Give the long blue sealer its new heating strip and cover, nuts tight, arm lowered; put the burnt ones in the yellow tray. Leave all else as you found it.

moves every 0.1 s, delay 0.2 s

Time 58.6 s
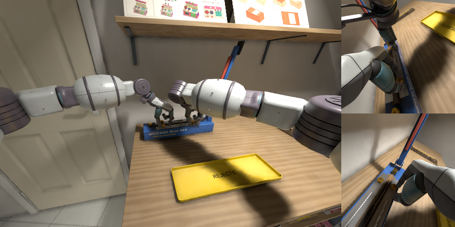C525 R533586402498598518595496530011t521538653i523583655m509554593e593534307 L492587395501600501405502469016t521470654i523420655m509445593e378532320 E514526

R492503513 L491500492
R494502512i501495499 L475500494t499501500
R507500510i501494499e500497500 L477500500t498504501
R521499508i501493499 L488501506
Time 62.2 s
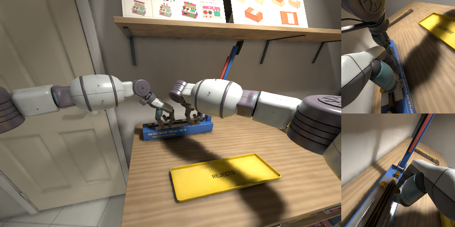C525 R534587406497598518595497530012t522535653i523581655m509554593e591534307 L489587391501600501405502469007t523460652i523419655m509445593e373531317 E514526

L495502511
L495502512
L493502512
L494502510i500505500
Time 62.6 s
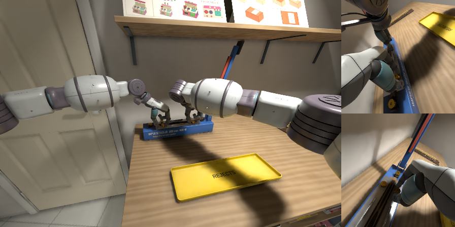C525 R534586406498598518595497530012t522536653i523581655m509554593e591533307 L485587394502600501405502470013t522464653i523416655m509445593e372532317 E514526

Rt499500500 L502502504i500507499
L511502499i500509499
L511501497i501509498
hold
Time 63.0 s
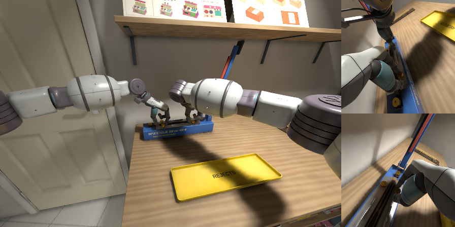C525 R534586406498598518595497530012t521535653i523581655m509554593e591533307 L486587396502600501405502469012t522464653i523418655m509445593e375532318 E514526

Li500499500
hold
Rt500501500 Lt499499500
Rt500505500i500496500 Lt500495500
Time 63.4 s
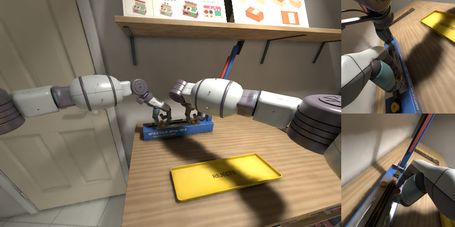C525 R534586406498598518595497530012t521535653i523581655m509554593e591533307 L488587396501600501405502469010t522464653i523421655m509445593e375532319 E514526

Lt500495500i500499500
Rt500504500i500496500 Lt500495500
Rt500499500i500496500 Lt500496499i500503500m500500499
Rt501505499i501495499m500500499 Lt500490497i501510498m500500496
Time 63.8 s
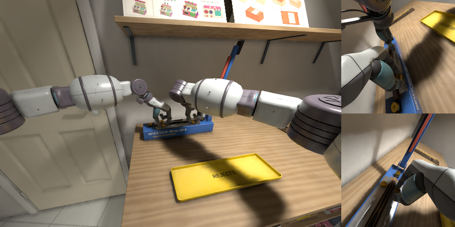C525 R534586406498598518595497530007t521538653i523578655m509554593e591533307 L488587396501600501405502469007t522461654i523420655m509445593e375532319 E514526

Rt501512496i502489496m500500496 Lt501484494i502516495
Rt502518494i503484494 Lt502483495i503516495m500500496
Rm500500496 Lt502482494i503516495m500500496
R500499500500497500500t502517495m500500496 L499500500500497500500m500500496
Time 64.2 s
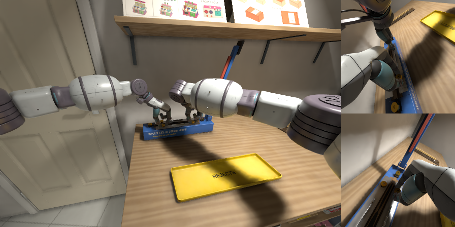C525 R534586406498598518595497530005t521539653i524576654m509554590e591533307 L488587396501600501405502469004t521459653i524424654m509445589e375532318 E514526

R500499501500494500500m500500496 L499500500500494500500m500500496
R500499501500492500500m500500496 L499500499500492500500t502483495m500500496
R500499500500492500500 L500500499500492499500
R500498500500492500500m500500496 L499499500500492500500m500500496
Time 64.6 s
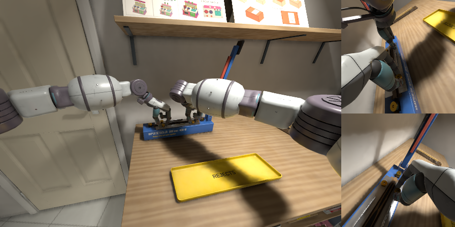C525 R534586406497598517593497537005t521540653i524576654m509554585e593533306 L487587396501600501407502462004t521459653i524423655m509445584e374531318 E514526

R500497501500493500500 L499498500500493500500
R500496501500495500500m500500496 L500497500500496500500
R500495500 L500498500t504483495m500499498
R500494500m500501498 L500496500
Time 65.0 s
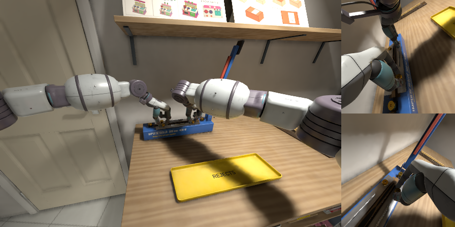C525 R534586406495599517589497546005t522540653i524576654m509554581e596533305 L487587396502600501411502454004t521459653i524423655m509445580e373529316 E514526

R500495500 L500495500
R500495500e500494499 L500494500
R500494500 L500493500e499500499
R500495500 Le501502501
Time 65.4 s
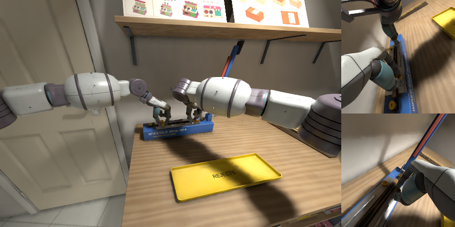C525 R534584406495598517589497546005t521540653i524576654m509555579e596532305 L487585396502600501411502454005t522459653i524423655m509444578e373528317 E514526

hold
hold
L500500500
R500499499 L500499499
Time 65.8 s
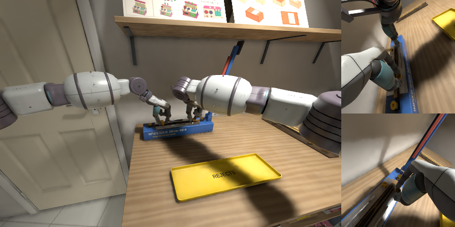C525 R534582406495598517589497546005t521540653i524576654m509555579e596531305 L487584396502600501411502454005t522459653i524423655m509444578e373529317 E514526

R501496495500499500500 L501496495500499500500
R503493489500498500500 L502493489500498500500
R506495480500496501500 L505494480500496501500
R509499472500495501500 L508499471499494501500
R511507464499492501500e534501481 L510507464499492501500
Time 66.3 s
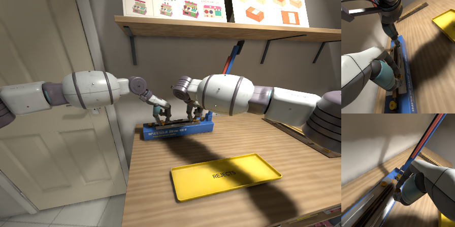C526 R535581403495598517588496548005t521540653i524576654m509555579e601530302 L488582393502600501412502452005t522459653i524423655m509444578e372526315 E514526

R512515462498490501500e538504477 L510514461499490501500e493498493
R510527467498489502500e534512479 L509527467499490501500e495505497
R507538476498490502500e527520483 L507538476499490501500e499509501
R504540486499492502500e517520489 L504540486499492501500e501510503
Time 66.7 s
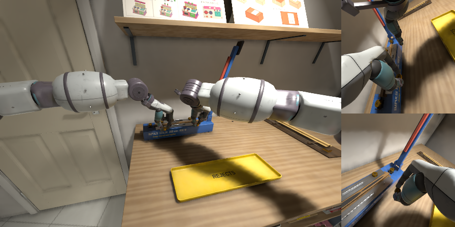C525 R539585389492598515581498559005t521540653i524576654m509555579e615533294 L492586378500600500419500441005t522459653i524423655m509444578e368526313 E514526

R503536492499494501500e512518492 L502536492499494501500e502510504
R501528496499496501500t503516495e506514496 L501527496499496501500e502509503
R500520498 L500520498
R500513499500499500500 L500513499
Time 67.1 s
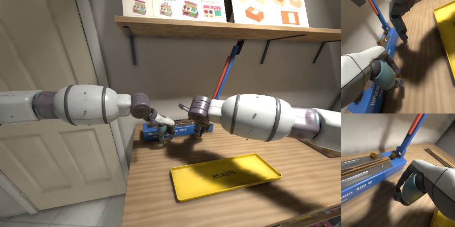C526 R541600382488598513574500567005t521540653i524576654m509555579e621540290 L493602372499600499426498432005t522459653i524423655m509444578e369530314 E514526

R500507499 L500507500
R500503500 L500503500
R500501500
L500502500500500500500
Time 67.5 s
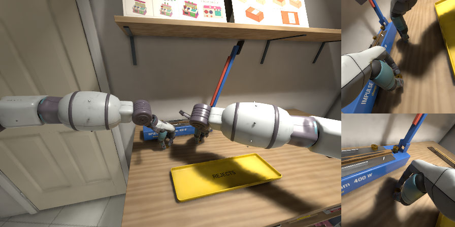C525 R541605382488598513573500568005t522540653i524576654m509555579e621542290 L493606372498600499427498432005t522459653i524423654m509444578e369531314 E514526

hold
hold
R500501500
hold
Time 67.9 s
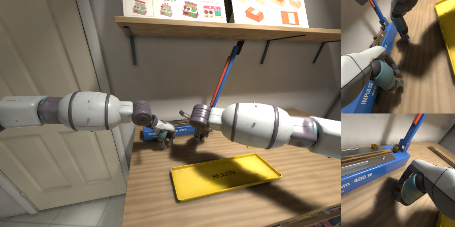C525 R541605382488598513573500568005t522540653i524576654m509555579e621542290 L493606372499600499427498432005t522459653i524423654m509444578e369531314 E514526

hold
L500500500
hold
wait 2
Rt502510497i501491497 Lt502490497i501510497
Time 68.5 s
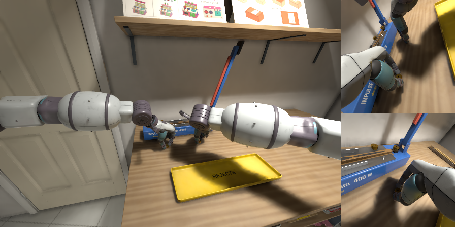C525 R541605382488598513573500568005t522540653i524576654m509555579e621542290 L493606372499600499427498432005t522459653i524423654m509444578e369531314 E514526

Rt500502500i500498500 Lt500498500i500502500
Rt500499500i500501500 Lt500501500i500499500
R500502500
Rt500499500 Lt500500499i500499500
Rt500499500i500501500 Lt500501500i500499500
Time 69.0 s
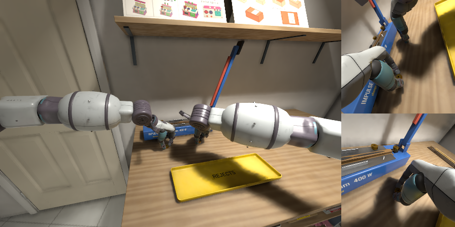C525 R541605382488598513573500568008t522539653i524578655m509555579e621542290 L493606372499600499427498432007t522461653i524422655m509444578e369531314 E514526

Rt500497500i500502500 Lt500503500i500496500
Rt500496500i500503500 Lt500503500
Rt500496500 Li499496500
Rt500496500
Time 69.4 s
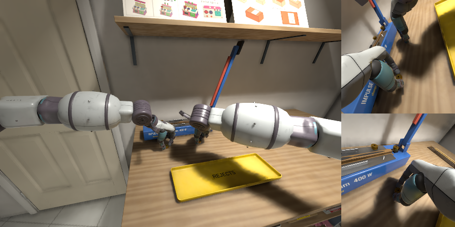C525 R541605382488598513573500568009t522538652i524579654m509555579e621543290 L493606372499600499427498432011t522463653i524419655m509444578e369531314 E514526

R500499501i499502500 L500498500
R500493501 L500492500
R500484501500501500500m500500501 L500483502t500501500i500501500m500501505
R499474503500504500500m500499507 L499472505500503499500m500501507
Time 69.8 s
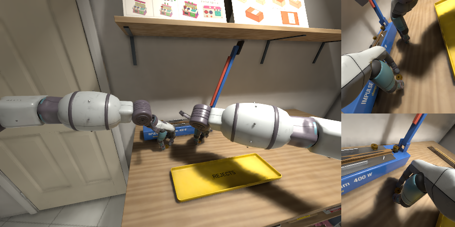C525 R541605382488598512573500568014t522534652i524581654m509555579e621542290 L493605372499600499427498432013t522464653i523417655m509444578e369530314 E514526

R497466507500507499500t500500501m500498509e489482508 L498463511501507499500t500502500m500500507e498490497
R495460513501511499500m500497506e481477513 L495457519501511499500m500500508e500490498
R494460520501514499500m500498505e473477517 L492458529500514499500m500500503e503493500
R491466530500516499500m500500503 L490469541500515499500m500500503e508498506
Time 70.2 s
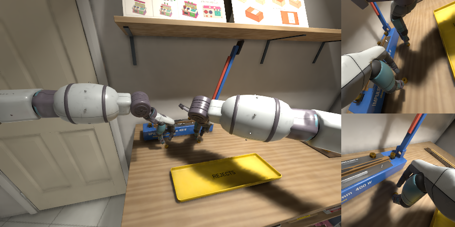C525 R540593384489598514578500563014t522534653i523582654m509553586e617535293 L493593375499600500422499437014t522466653i523418655m509445586e369526313 E514526

R490477537500516498500i500501501m500500503 L488483549501515499500m500500503e514505512
R489490541500514498500m500501502 L487494551501514499500e517510514
R490497539501512498500m500501502 L489499546501512499500
R491501532501509498500 L491501537501509499500m499500502
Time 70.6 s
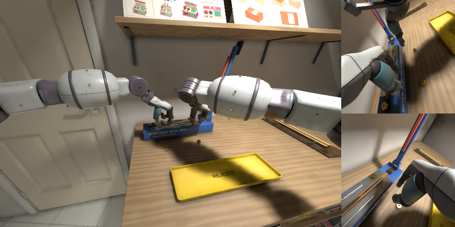C525 R537581397494599516590499544013t522534653i523583655m509552590e600530303 L488581393500600500410500455014t522466653i523418655m509445591e374527317 E514526

R494500524501507499500m500501502 L494499527501507499500
R496500516501505499500m500501502 L495499517501505500500m500500501
R498500509 L497500510
R499501504501501500500 L499500505
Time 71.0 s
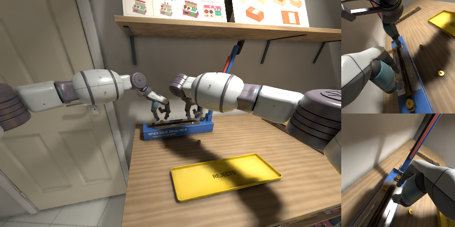C525 R533580410497599516595498532014t522534653i523583655m509554592e587531308 L485581407502600500405502468014t522466653i523418655m508446593e380530322 E514526

hold
R500500500501500500500
hold
R499500502t500501500i500498500 L499501500t500498500i500502500
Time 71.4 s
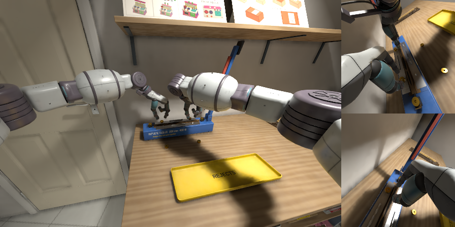C525 R533581412497599517595497530014t522534653i523583655m509554593e585531309 L484581409502600501405502469014t522466653i523418655m509446593e381530322 E514526

R498501507t500505499i500493499m500500499 L499504500t500497500m500500499
R497502513t500501500i500498500m499500500 L500507500500501500500t499500500i499500500m499500500
R495504518 L500511501t500499500i500501500
R495507518501500499500t500499500i500502500e482500505 L500512501t500493498i501508498m500500498
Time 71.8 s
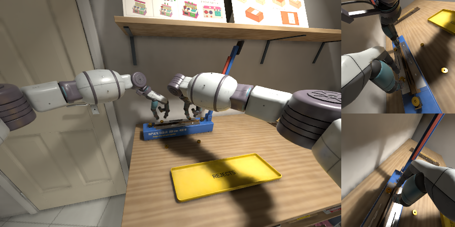C525 R532581414498598517595497530010t522536653i523579655m509554593e583532310 L484582409502600501405502469012t522464653i523419655m509445593e381531322 E514526

R497512510501499499500 L500510501t500501500i500499500m501500500
R500512503m501500500 L500506500t500495499i500504499m500500499
R501509500 L501504500t500495499i500505499m500500496
R500503500 L501503500t500497500i500503500
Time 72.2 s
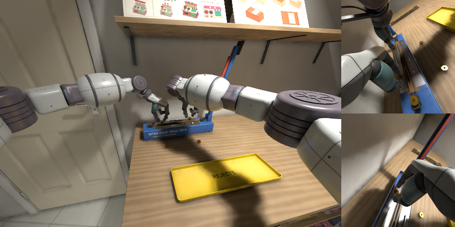C525 R531585419498598517595496531011t522536653i523580655m508554593e578533311 L484587409502600501405502469008t522462652i524422654m509446592e381532322 E514526

Lt500504501i500496501m500500502
R499501500 Lt499505501i499495501m500500503
R500501500 Li499495501
Lt500502501i500498501m500500502
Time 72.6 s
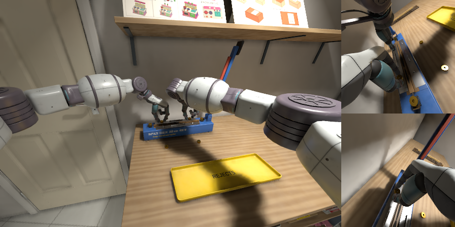C525 R531586419498598518595496531011t522536653i523580655m509554593e578534311 L484587409502600501405502469008t522462653i524421654m509446591e381532323 E514526

R500500502 L497500497i500501500
R497499508 L491500491t500499500m500500501
R497499513500501501500 L488500490
R501499513 L490500498
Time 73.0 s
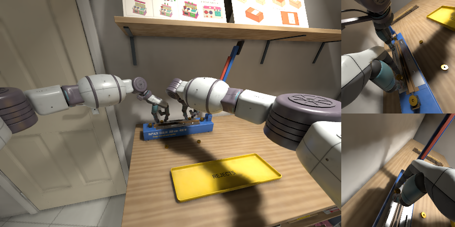C525 R531586420498598518595496531011t522536653i523580655m509554593e576534312 L483588408502600501405502469013t521465654i523419655m509446593e379532321 E514526

R506499508500500500500 L493500507i501507499
R506500500 L493500512i501511498e505503504
R505501493 L491499514i501513497e505503504
R504502489 L489499513i501515497e504502503
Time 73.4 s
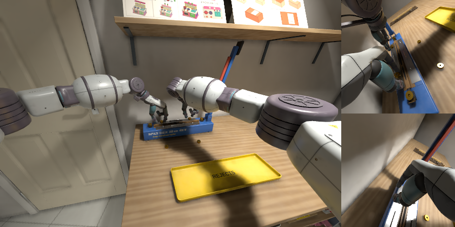C525 R532586424498598517595497530011t522536653i523580655m509554593e574534312 L481587408502600501405502470015t521464653i523411656m509445593e378533321 E514526

R506502488 L495499511i501515497e506501504
R507501488t495501500 L512498508i502513497e514499509
R502502488t494502500 L524500504i500502500e518501512
R489501489t494504500e498498501 L520500498i499495501e510500507
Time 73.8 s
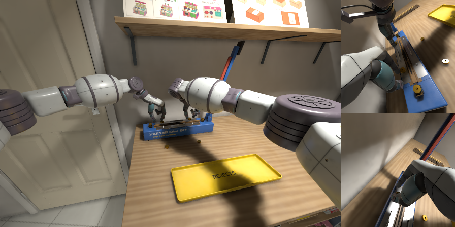C525 R534586420498598518595497530014t526533653i523580655m509554593e581535311 L479587413502600500405502469009t521464653i524425654m509446593e382534323 E514526

R479501493t495505499e488497503 L510501493i499493502e500498501
R480498501t498502500 L504500489500500500500
R489500508t501500500 L504501487
R493500512t502499500i501491499 L507501488t505498500
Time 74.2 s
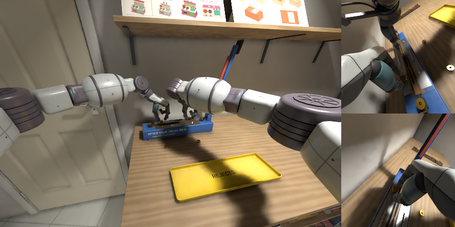C525 R529586417498598518595497530013t519537653i522586656m509554593e578534311 L486587412501600501405501469012t518466653i523421655m509445593e383533324 E514526

R492500512t502499500i501488498 L502501490t506496500
R491499512i502487498 L486501490t506493499
R496499510i502489498 L477501493t504493499
R513499509i501496499 L482500500t500498499
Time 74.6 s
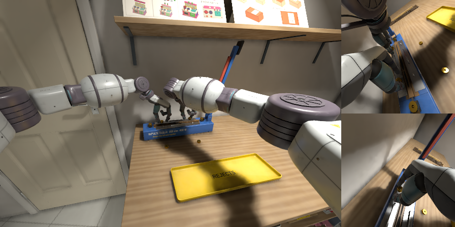C525 R526586421498598517595497530012t521536653i523583655m509554593e571534313 L486587407501600500405501470014t522467654i523420655m509445593e380532322 E514526

R524500505i499503500 L491500508t498501500
R520502499 L493501514i500510498
R509503493i499504501e516498496 L491501516i500512497
R503502489e515496496 L489500514i500514497
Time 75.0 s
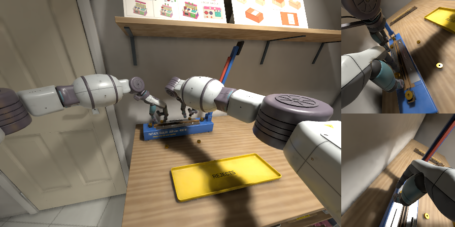C525 R531586424498598517595497530010t521536653i524578654m509554593e574535313 L481587408502600500405502470015t522463653i523411656m509445593e378533321 E514526

R506501488 L494499511i501514497
R507500488 L512499508i501513498
R503501489t495503499 L525500504i500502500
R489501490 L521501498i499495501
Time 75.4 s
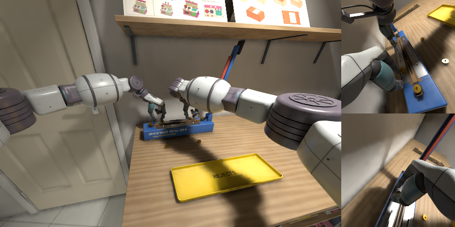C525 R534586420498598518595497530014t525533654i523581655m509554593e581534311 L479587413502600500405502469009t522464653i524424653m509445593e382533323 E514526

R479501493t496505499 L509502493i499494501
R480499501t499502500 L503502489
R489499508t501500500 L505502488
R493499511t502499500i501492499 L508501488
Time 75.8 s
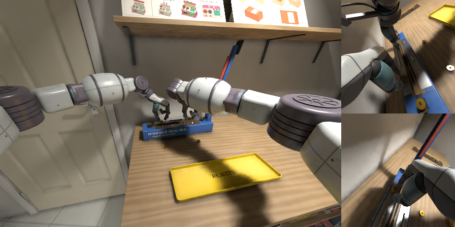C525 R529586416498598518595497530013t519536653i522586656m509554593e578534311 L485587412501600500405501470012t519466653i523421654m509445593e383532324 E514526

R492499512i502489498 L502500489t504495500
R491498512i502487498 L486500489t505492499e483505490
R496498511i501488498e488498502 L476499493t504492499
R513499509i500496499e502497499 L481500501t501498499
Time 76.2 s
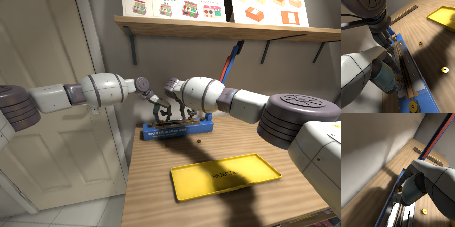C525 R526586421498598517595497530013t521536653i523583655m509554593e571534313 L486587407501600500405501470013t521467654i523420654m509445593e380532322 E514526

R524498506i499503500e512496497 L491499509t499501500
R520504498i499505501 L494501514i500510498
R509503492 L491499516i500513498
R503502489 L488499514t499501500i501514498
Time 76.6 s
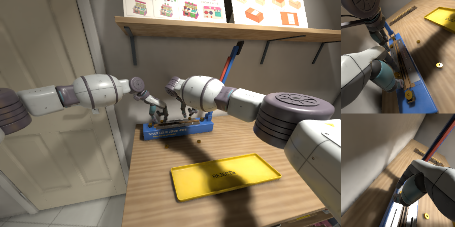C525 R531586424498598517595497530010t521536653i523578654m509554593e574534313 L481587408501600500405501470015t522463653i523410656m509445593e378533321 E514526

R505501488 L494499511i501514498
R507502488t495501500 L513499508i501513498
R503501489t494502500 L525500505i500502499
R489501490t494504499 L520501498i499495501e509503506
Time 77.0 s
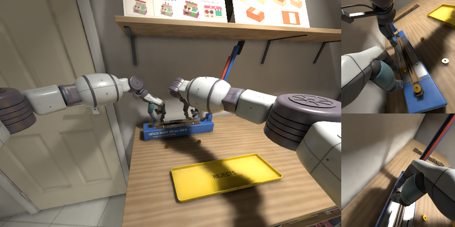C525 R534586420498598518595497530014t525533654i523580655m509554593e581534311 L479587413502600500405502470009t521464653i524424654m509446593e383533323 E514526

R479501493t496506499e488498503 L509502492e497502500
R480500501t500503499 L504502489i499496501
R489498508 L505500488i500498500
R493500511t502499500i501492498 L507501488t504498500
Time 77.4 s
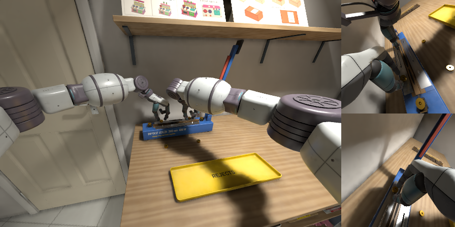C526 R529586416498598518595497530012t519537653i522585656m509554593e578534311 L485587412501600500405501470012t519466653i523421655m509445593e383532324 E514526

R492499512i502489498 L502500489t505496500
R491498512i502488498 L486500489t506493499
R496498511i502489498 L477500493t504492499
R512498509i500496499 L481500501t500498500
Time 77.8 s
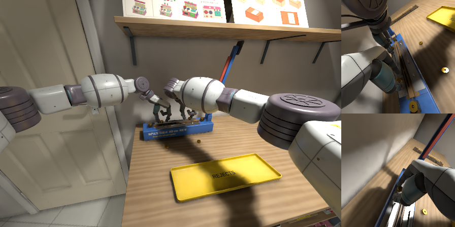C525 R526586421498598517595497530012t521537653i523583655m509554593e571534313 L486587407501600500405501470014t521467654i523420655m509445593e380532322 E514526

R523500505i499502500 L491500509t498501500
R520503499i499504501 L494501515i500510498
R509503493i499504501e516498496 L492500515i500513498
R504502489e515496496 L488499513i500514498
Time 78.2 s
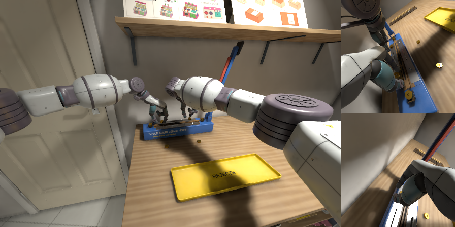C525 R531586424498598517595497530009t521536653i524578654m509554593e574535313 L481587408502600500405502470015t522463653i523410656m509445593e378533321 E514526

R506501487i500501500 L494498511i501514497
R507501488t495501500 L512499509i502513497
R503501489t494503499 L525500505i500502499
R489501490t494504499 L520501498i499495501
